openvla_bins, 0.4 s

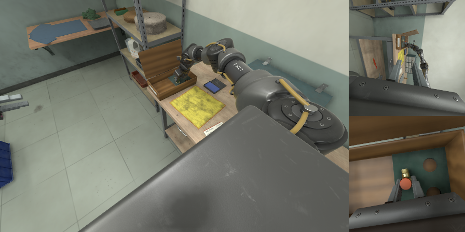R 27 -287 943, -27 24 93, 77 -53 36, 25. L -599 -60 476, 75 -35 56, 33 -54 -77, 30. Base. Camera 1558, 0 -56 -83

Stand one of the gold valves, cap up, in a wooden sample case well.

128 120 115 128 125 123 92 171 131 142 132 108 146 115 128 128 128
